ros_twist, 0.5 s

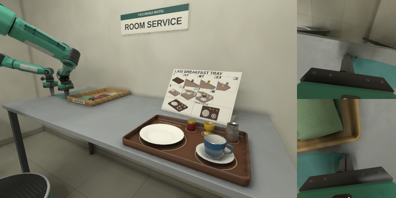R 565 21 13, 3 0 -100, -100 1 -3, 2. L 566 250 13, 3 0 -100, 100 1 3, 0. Base. Camera -174 -1210 335, 83 49 -25, 51 -86 0

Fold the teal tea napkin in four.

right_twist: {linear: {x: 0.001, y: 0.000, z: 0.000}, angular: {x: 0.00, y: 0.00, z: 0.00}}
right_gripper: {position: 0.000}
left_twist: {linear: {x: 0.000, y: -0.002, z: 0.027}, angular: {x: 0.00, y: 0.06, z: 0.00}}
left_gripper: {position: 0.034}
cmd_vel: {linear: {x: 0.000, y: 0.000}, angular: {z: 0.000}}
